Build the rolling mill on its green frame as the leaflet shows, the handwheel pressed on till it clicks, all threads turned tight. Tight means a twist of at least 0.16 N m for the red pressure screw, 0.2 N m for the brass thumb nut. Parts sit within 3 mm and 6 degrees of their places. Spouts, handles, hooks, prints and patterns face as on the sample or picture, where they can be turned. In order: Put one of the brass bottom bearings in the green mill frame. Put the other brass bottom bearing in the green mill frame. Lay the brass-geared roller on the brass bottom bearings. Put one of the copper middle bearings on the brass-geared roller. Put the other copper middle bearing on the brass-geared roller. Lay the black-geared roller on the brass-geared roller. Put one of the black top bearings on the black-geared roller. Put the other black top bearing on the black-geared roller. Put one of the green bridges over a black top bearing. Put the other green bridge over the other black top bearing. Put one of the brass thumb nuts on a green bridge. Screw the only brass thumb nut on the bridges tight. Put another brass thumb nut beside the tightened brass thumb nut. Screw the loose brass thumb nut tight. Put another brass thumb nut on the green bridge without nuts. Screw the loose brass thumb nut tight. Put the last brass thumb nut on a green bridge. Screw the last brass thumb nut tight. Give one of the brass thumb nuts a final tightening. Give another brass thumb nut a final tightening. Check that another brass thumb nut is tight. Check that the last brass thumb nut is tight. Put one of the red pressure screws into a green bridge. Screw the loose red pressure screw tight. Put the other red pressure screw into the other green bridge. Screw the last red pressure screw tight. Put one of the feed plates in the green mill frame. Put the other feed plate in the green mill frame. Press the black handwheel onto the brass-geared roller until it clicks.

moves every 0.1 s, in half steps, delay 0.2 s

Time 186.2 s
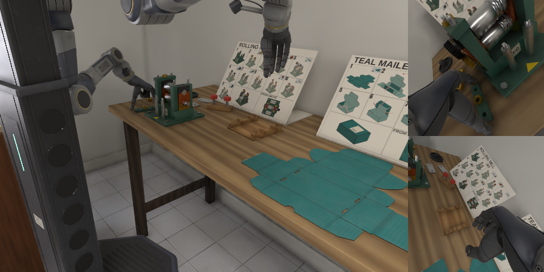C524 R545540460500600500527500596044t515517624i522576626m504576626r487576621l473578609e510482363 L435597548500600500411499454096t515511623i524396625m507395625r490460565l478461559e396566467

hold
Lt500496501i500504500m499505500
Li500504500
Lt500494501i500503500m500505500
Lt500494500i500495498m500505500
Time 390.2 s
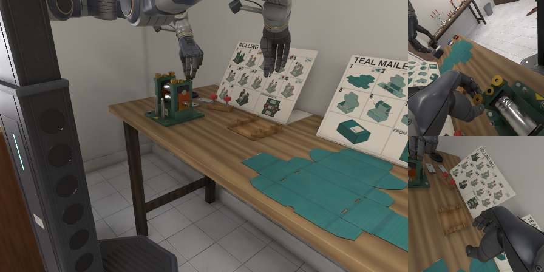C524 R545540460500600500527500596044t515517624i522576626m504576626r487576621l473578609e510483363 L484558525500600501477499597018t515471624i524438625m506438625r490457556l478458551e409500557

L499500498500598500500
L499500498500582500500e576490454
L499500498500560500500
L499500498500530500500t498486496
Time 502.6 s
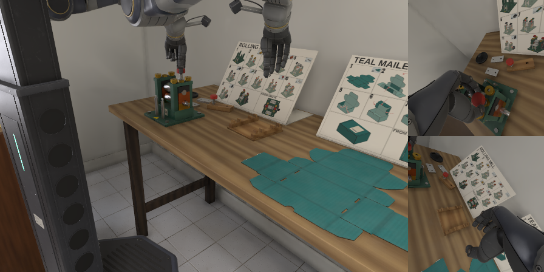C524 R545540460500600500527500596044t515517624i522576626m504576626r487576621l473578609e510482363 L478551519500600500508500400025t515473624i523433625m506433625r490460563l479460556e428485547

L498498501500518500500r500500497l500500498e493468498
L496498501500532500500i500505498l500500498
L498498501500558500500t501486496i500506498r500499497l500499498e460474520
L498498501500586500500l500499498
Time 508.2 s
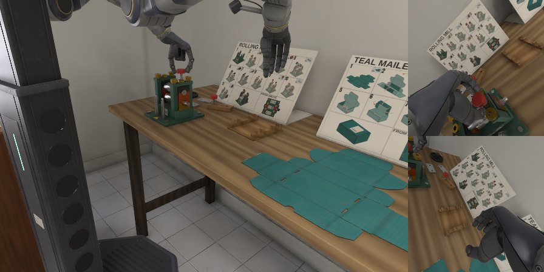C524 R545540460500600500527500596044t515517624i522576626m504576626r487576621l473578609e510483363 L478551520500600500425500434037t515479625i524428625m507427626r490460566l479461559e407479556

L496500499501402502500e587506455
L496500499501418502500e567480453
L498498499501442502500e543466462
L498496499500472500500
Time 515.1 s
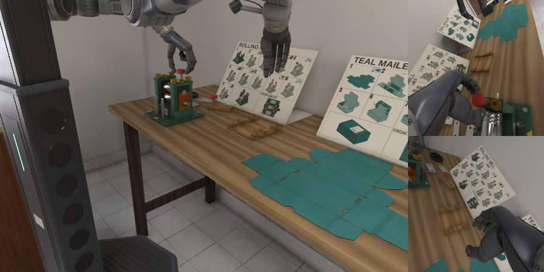C524 R545540460500600500527500596044t515517624i522576626m504576626r487576621l473578609e510483363 L478552519500600500401500514037t515480625i524427625m507427626r490460566l479461559e384495562

L500496500500416500500
L500498500502408499500e593502489
L500500500502400499500e610502478
L500500500500396500500
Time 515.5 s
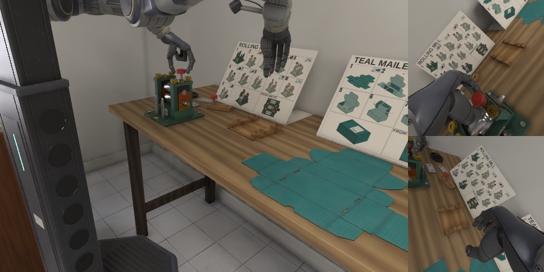C524 R545540460500600500527500596044t515517624i522576626m504576626r487576621l473578609e510483363 L478552519500600500411499455037t515480625i524427625m507427626r490460566l479461559e398495560

Re503502503 L498500499500396500500e609498459
L496500499501398502500e598454452
L496498499501412502500e576436454
L498496499501432502500e555442459
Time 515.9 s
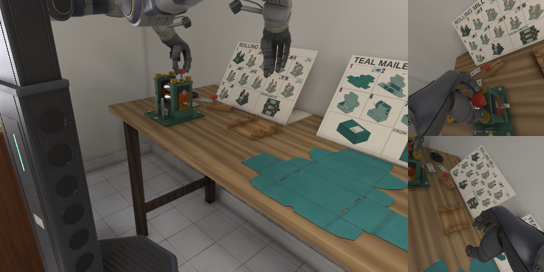C524 R545540460500600500527500596044t515517624i522576626m504576626r487576621l473578609e510483363 L478552519501600500467500405037t515480625i524427625m507427626r490460566l479461559e421492552

L498498501500462500500
hold
L496500499500498500500
hold
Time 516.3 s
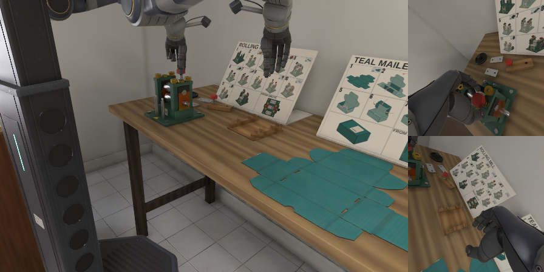C524 R545540460500600500527500596044t515517624i522576626m504576626r487576621l473578609e510483363 L478552519500600500508500400037t515480625i524427625m507427626r490460566l479461559e428485546

hold
Lt500495500i500505500m499505500
Lt500494500m499506500
Lt500494500i500505500m500506500
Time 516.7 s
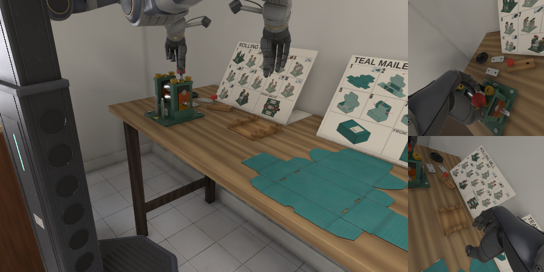C524 R545540460500600500527500596044t515517624i522576626m504576626r487576621l473578609e510483363 L478552519500600500509500400037t515479625i524427625m507427626r490460566l479461559e428485546

L496498501t500495500i500506500m500506500
Lt500499500m500501499
Lt500496499i500501500m500503499
Lt501490498i499503499m500505498r500500498l500500499
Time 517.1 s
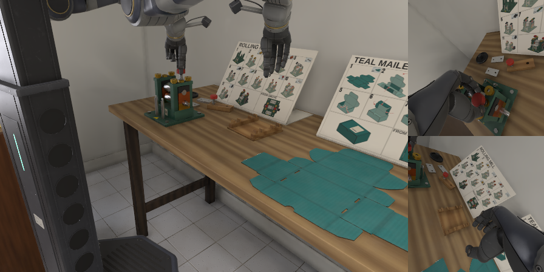C524 R545540460500600500527500596044t515517624i522576626m504576626r487576621l473578609e510483363 L478552519500600500509500400026t515474625i524433626m506433626r490460566l479461559e428485546

Lt501488497i499504498m500506498r500500497l501500497
Lr500500497
L498500499500504500500t501488497i499506499m500507498r500500497l501499497e499486498
L496498501500510500500t501488497i499506499r500500497e497478497
L496498501500520500500r500500497l500500498e488468501
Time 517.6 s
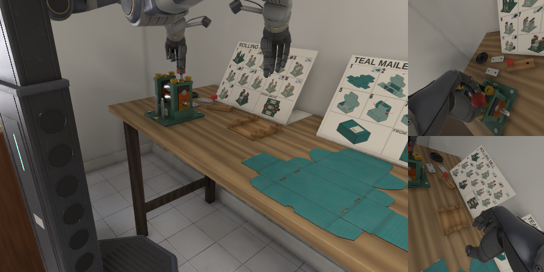C524 R545540460500600500527500596044t515517624i522576626m504576626r487576621l473578609e510483363 L478552519500600500508500400025t515473625i524434625m506433626r490460563l479461557e428485546

L496500499500536500500t500487497r500500497l500500498
L498500499500564500500l500500498
L498500501498590501500t499486496i499507498r500499497l500499498
L498500501498602501500t499485496m500508497
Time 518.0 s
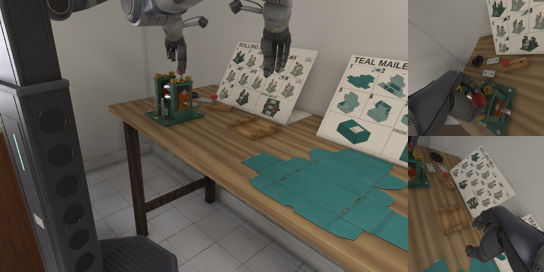C524 R545540460500600500527500596044t515517624i522576626m504576626r487576621l473578609e510483363 L478552519500600500486500401024t516473625i524434626m506434626r490460559l479460554e422478549

L496500499499604498500t499484496l500499499e393492540
L496500499499602498500r499499499l500499499e390488531
L498500499500600500500
L498500499500588500500i499507498r500498499l500499499e420494511
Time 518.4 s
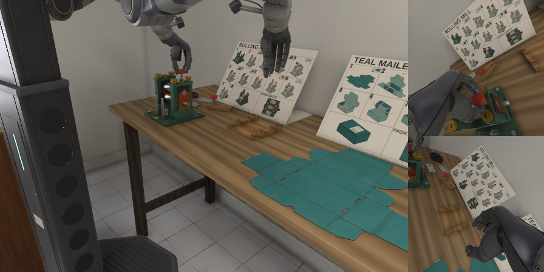C524 R545540460500600500527500596044t515517624i522576626m504576626r487576621l473578609e510483363 L478552519500600500421500438024t516473625i524434625m507434626r490459557l478459552e401476557

L496500501498574499500
L496500501498566501500
L498500501500562500500
L498500501499560498500e483528507
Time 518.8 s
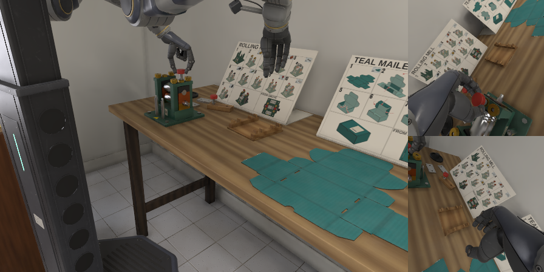C524 R545540460500600500527500596044t515517624i522576626m504576626r487576621l473578609e510483363 L478552519499600500400499497024t515473625i524434625m507434626r490457556l478458551e388475559

L498498501498560499500
L498498501500566500500e498570513
L498498501500574500500
L498498501500580500500e533572505
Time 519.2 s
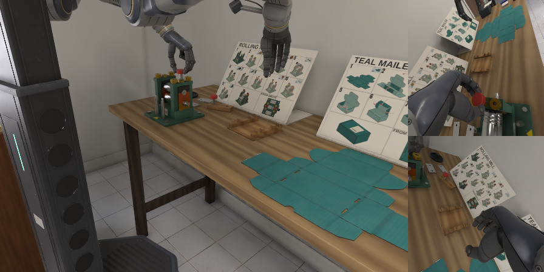C524 R545540460500600500527500596044t515517624i522576626m504576626r487576621l473578609e510483363 L478552519500600500407500535024t515473625i524434625m507434626r490457556l478458551e385481560

L498500501500588500500
L499500498502598499500e577536492
L499498498502604499500
L499498498500606500500e601508476
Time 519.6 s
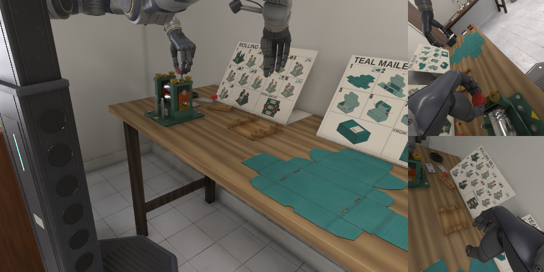C524 R545540460500600500527500596044t515517624i522576626m504576626r487576621l473578609e510483363 L478552520500600500450500587024t516473625i524434625m507434626r490457556l478458551e395498561

L498498499500606500500
L498498499502604499500e601490462
L499498498502590501500
L498498499502572501500
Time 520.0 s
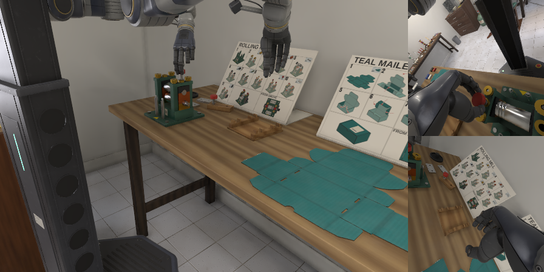C524 R545540460500600500527500596044t515517624i522576626m504576626r487576621l473578609e510483363 L478552520501600499526501596024t516473625i524434625m507434626r490457556l478458551e416499554

L498498499502544501500
L498498499502518501500
Le509488495
hold
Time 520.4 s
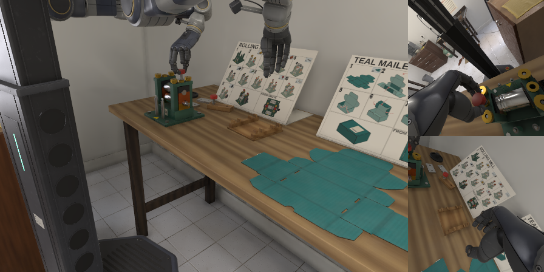C524 R545540460500600500527500596044t515517624i522576626m504576626r487576621l473578609e510483363 L478552520500600499565501576024t516473625i524434625m507434626r490457556l478458551e424498550

hold
L498498499502498499500t498486496i499506498m499507498
L498498499500492500500t499494498i500503499m500503499
L498498499500478500500t500501500i500499500m500499500
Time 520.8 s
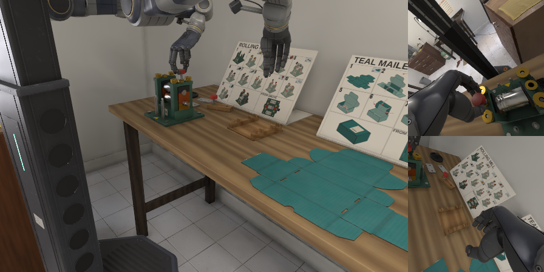C524 R545540460500600500527500596044t515517624i522576626m504576626r487576621l473578609e510483363 L478552520500600500565500576024t516473625i524434625m507434626r490457556l478458551e424497550

L499500498499464498500t500502500i500498500m500498500
L498500499501436498500t501503500i500497500m500497500e450510527
L496500501502410499500t501503500i500496500m500496500
L494500502500398500500t500505500i500495500m500495500r500500503l500501503e404504537
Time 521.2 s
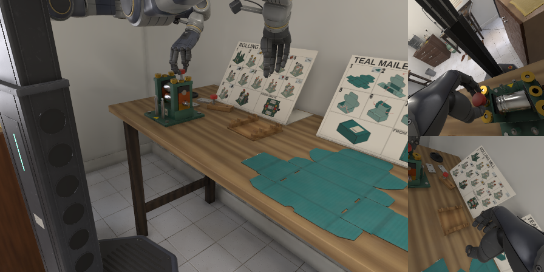C524 R545540460500600500527500596044t515517624i522576626m504576626r487576621l473578609e510483363 L478552519500600500548500588028t515475625i524432625m507432626r490457556l478458551e418498553

L496498501499396498500t499503500r500501504
L496498499499396498500r500502507l501502506e402494523
L498500499499398498500l500501503e415474515
L498500501500402500500r499499503l500500503
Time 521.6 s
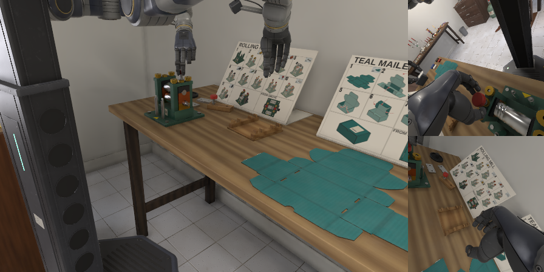C524 R545540460500600500527500596044t515517624i522576626m504576626r487576621l473578609e510483363 L478552520500600501473499596038t515480625i524427625m507427626r490458559l478459553e397498560

L498498499500408500500t500499500r500500502l500500502e448428501
L498498499499420498500r500500502e472406491
L498500499499434498500r500501502
L498500499499442498500l501500501
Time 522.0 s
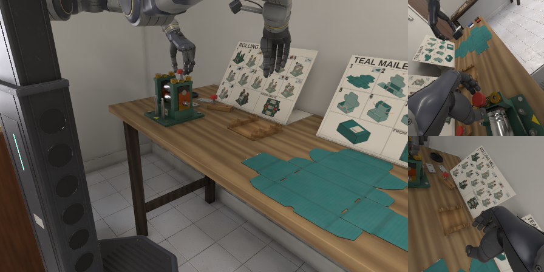C524 R545540460500600500527500596044t515517624i522576626m504576626r487576621l473578609e510483363 L478552520499600501417499555038t515480625i524427625m507427626r490459564l478460558e386483561

L498498499498444501500r500501501e514444483
L498498499498442501500e512490497
L498498499499440498500l500501501e511532509
L498498501499440498500e523538508
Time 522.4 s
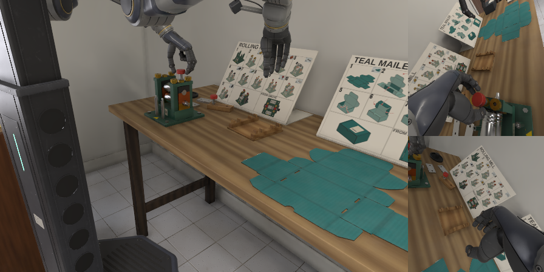C524 R545540460500600500527500596044t515517624i522576626m504576626r487576621l473578609e510483363 L478552519499600500401499514037t515479625i524427625m507427626r490460566l479460559e388472558

L500498500500432500500
L500498500500418500500
L500498500502406499500e592508485
L499500498502400499500
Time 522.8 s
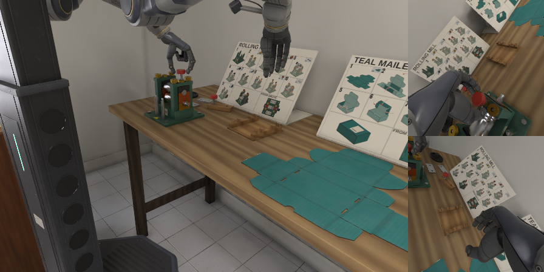C524 R545540460500600500527500596044t515517624i522576626m504576626r487576621l473578609e510483363 L478552519499600500404499473037t515479625i524427625m507427626r490460566l479461560e392477559

L498500499500396500500e610508463
L498500499500396500500
L496498499501402502500e586510458
L496500499501418502500e567492457
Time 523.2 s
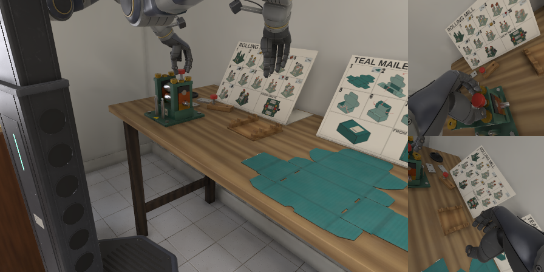C524 R545540460500600500527500596044t515517624i522576626m504576626r487576621l473578609e510483363 L478552520501600500456500410037t515479625i524427625m507427626r490460566l479461560e418481551

L496498499501442502500e542480467
L498500499500472500500
L498500499500492500500
hold
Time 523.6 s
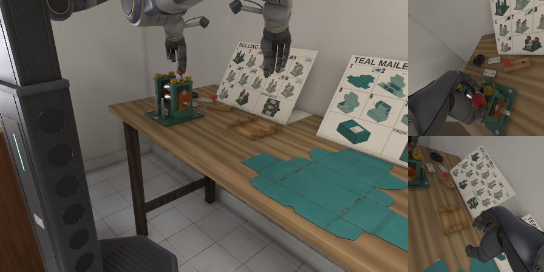C524 R545540460500600500527500596044t515517624i522576626m504576626r487576621l473578609e510483363 L478552519500600500507500400037t515479625i524427625m507427626r490460566l479461560e428479545

hold
L498498501t500494500i500505500m500506500
hold
Lt500494499i500505500m500506499
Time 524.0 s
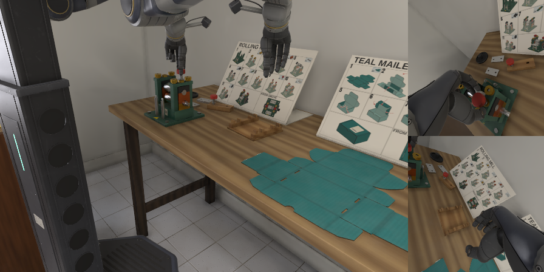C524 R545540460500600500527500596044t515517624i522576626m504576626r487576621l473578609e510483363 L478552519500600500508500400037t515479625i524427625m507427626r490460566l479461560e428479545

Lt500500499i500505500m500506499
Li500505500m500501500
Li500505500
Lt500496500i499501500m500503499
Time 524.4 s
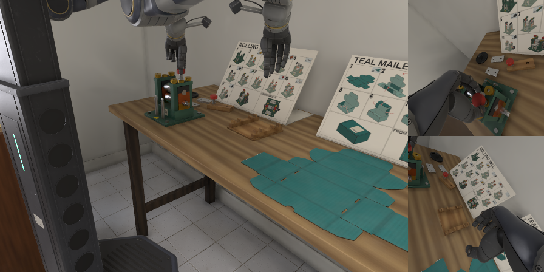C524 R545540460500600500527500596044t515517624i522576626m504576626r487576621l473578609e510483363 L478552520500600500508500400027t515475624i524434625m507433626r490460566l479461560e428479545

Lt501491499i499502499m500505498r500500498l500499498
Lt501489498i499503499m499506498r500500497l501500497
L496500499500504500500t501489498i499505499m499507498r500500497l501499497
L496500499500512500500r500500497l501499497
L496500499500524500500t500490498i499506498r500500497e487488506
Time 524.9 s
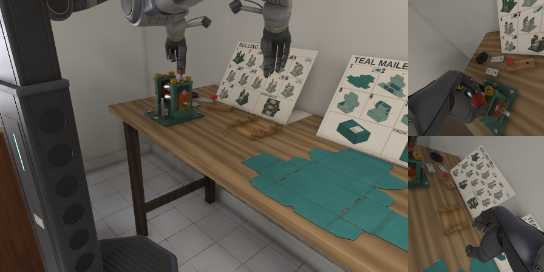C524 R545540460500600500527500596044t515517624i522576626m504576626r487576621l473578609e510483363 L478552519500600500508500400025t515474624i524434626m506433626r490460564l479461557e428479545

L496500499500544500500r500500497l500500498
L498500499500574500500e446478529
L498500499498594501500t499489498r500500497l500500498
L496500499498602501500t499490498l500499498e405482539
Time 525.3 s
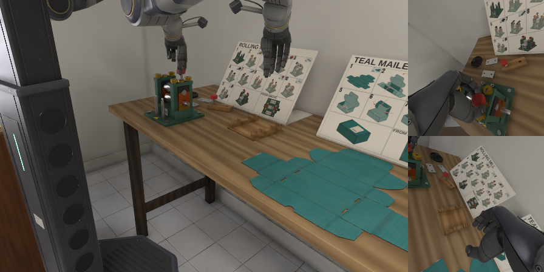C524 R545540460500600500527500596044t515517624i522576626m504576626r487576621l473578609e510483363 L478552520500600500481500402024t516474624i524435625m506434626r490460560l479460554e421475548

L496500499499604498500t499489497r500499498l500499498
L496500499499604498500t499487496i499507498m500507497r500499498e392492530
L496500499500596500500t498486496l500499499
L496500499500580500500r499499499e431490508
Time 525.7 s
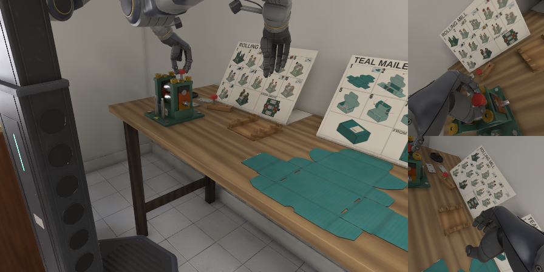C524 R545540460500600500527500596044t515517624i522576626m504576626r487576621l473578609e510483363 L478552519499600500424499435024t516474625i524435625m506434626r490460558l479459552e405473555

L496500501498566499500i499508498m500508497
L496500501498560499500r500498499
L497500503500558500500
L499500502500556500500
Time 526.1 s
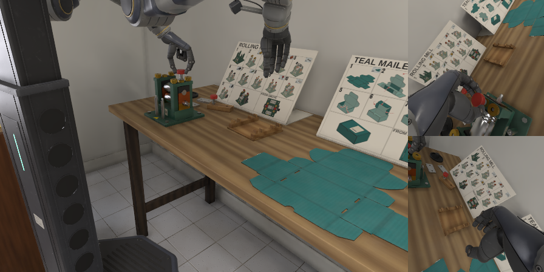C524 R545540460500600500527500596044t515517624i522576626m504576626r487576621l473578609e510483363 L478552519499600500400500498024t515473624i524435625m506434625r490459557l478458551e388471557

L499500502498556501500
L499498502498558501500
L499498502498568501500
L498498501498576501500
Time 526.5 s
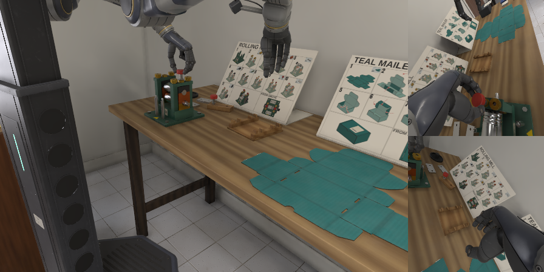C524 R545540460500600500527500596044t515517624i522576626m504576626r487576621l473578609e510483363 L478552519500600501406500535024t515473624i524435625m506434625r490457556l478458551e385479560

L498500501500586500500e546562501
L498500501500596500500
L498498501498602501500e588528486
L500498500499604502500
